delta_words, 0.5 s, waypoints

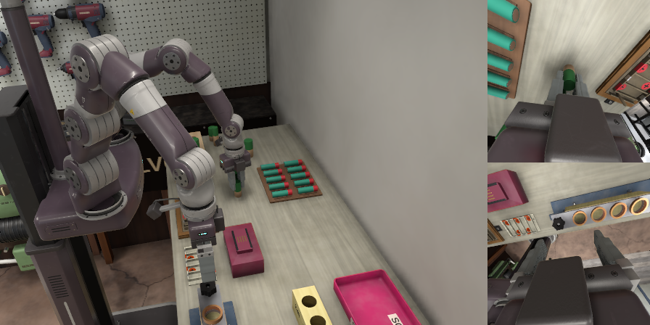R -116 620 644, 0 100 0, 18 0 -98, 94. L -69 796 1177, 0 100 0, -90 0 -44, 23. Base. Camera 843, -3 52 86, 100 6 0

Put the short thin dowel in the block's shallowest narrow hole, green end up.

R away 1 tipaway 0 L left 1 up 53 ccw 1 close 23 B500500500
